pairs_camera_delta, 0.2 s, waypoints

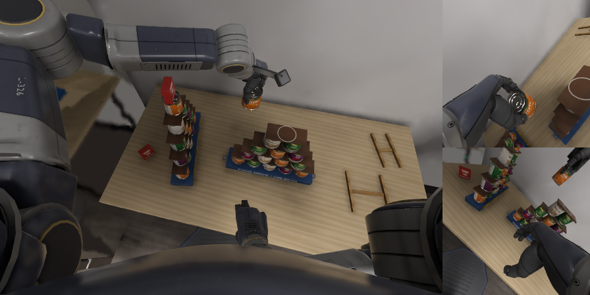R 58 225 567, 0 45 89, 0 -89 45, 68, tips 15 5 125, 24 88 125, 6 88 126, -10 40 66, -21 39 59. L 92 -163 589, 0 46 89, -53 75 -39, 49, tips 16 -14 124, 24 -79 125, 6 -78 125, -10 -43 56, -22 -42 51. Base. Head 0 63. Camera 809, 0 -45 -89

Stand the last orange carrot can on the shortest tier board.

R: position x=-1 y=+0 z=+0 rotation rx=+0.0 ry=+0.0 rz=+0.1 grip=+1 thumb thumb_x=+0 thumb_y=+0 thumb_z=+0 index index_x=+0 index_y=+1 index_z=+0 middle middle_x=+0 middle_y=+0 middle_z=+0 ring ring_x=+0 ring_y=+0 ring_z=+0 little little_x=+0 little_y=+0 little_z=+0 | L: position x=+80 y=+52 z=-41 rotation rx=+0.1 ry=-0.8 rz=-1.6 grip=-14 thumb thumb_x=+3 thumb_y=-35 thumb_z=-10 index index_x=-2 index_y=+19 index_z=-4 middle middle_x=+0 middle_y=+18 middle_z=-5 ring ring_x=+0 ring_y=+1 ring_z=+0 little little_x=+0 little_y=+0 little_z=+0 | base forward=+0 left=+0 turn_left=+0.0
